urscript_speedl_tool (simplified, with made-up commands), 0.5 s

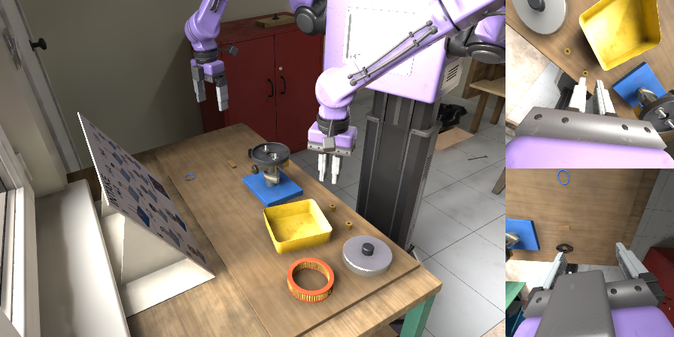R -146 414 1001, 0 100 0, -70 0 72, 94. L 149 481 685, 0 100 0, -90 0 45, 18. Base. Camera 606, -3 55 83, 100 6 0

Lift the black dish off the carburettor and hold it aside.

right: speedl(in_tool([0.000, 0.000, 0.000, 0.00, 0.00, 0.00]), a=5)
right: rq_move(0)
left: speedl(in_tool([-0.105, 0.152, -0.048, 0.00, 0.00, -1.11]), a=5)
left: rq_move(206)
set_base([0.000, 0.000, 0.000])
